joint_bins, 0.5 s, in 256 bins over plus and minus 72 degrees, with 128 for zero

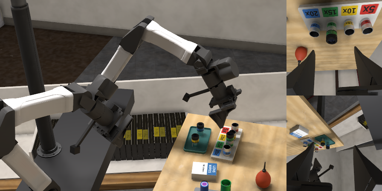R joints 53 -22 124 42 86 2, 216 -68 209, 29 51 -81, -81 58 8, 75. L joints 11 34 79 37 90 3, 551 203 125, 49 -10 -87, 14 99 -3, 75. Camera 620 -1213 1153, -21 81 -54, 98 21 -5

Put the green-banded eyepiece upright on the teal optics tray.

128 128 128 128 128 128 255 132 135 124 125 128 118 210
